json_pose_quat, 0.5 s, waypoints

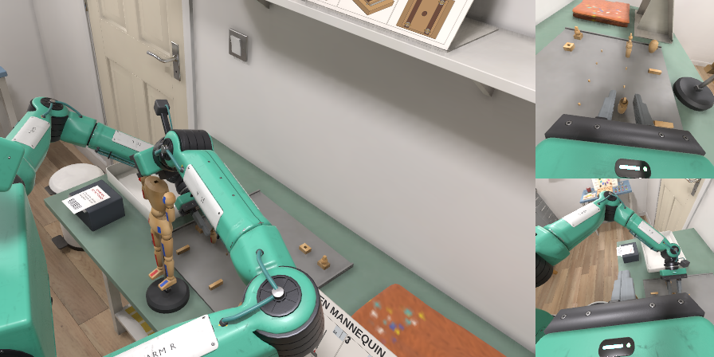R 374 258 1180, -28 77 -57, 94 34 0, 0. L 557 359 841, 25 -83 -50, -96 -29 0, 33. Base. Camera 247 -639 1795, 34 73 -60, 92 -39 5
{"right": {"position": [0.374, 0.258, 1.180], "rotation": [0.380, -0.507, -0.726, -0.267], "gripper": 0.000}, "left": {"position": [0.557, 0.359, 0.841], "rotation": [0.296, 0.695, -0.517, 0.402], "gripper": 0.033}, "base": [0.000, 0.000, 0.000]}

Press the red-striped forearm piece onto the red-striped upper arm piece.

{"right": {"rotation": [0.380, -0.508, -0.726, -0.267]}, "left": {"position": [0.558, 0.360, 0.813]}}
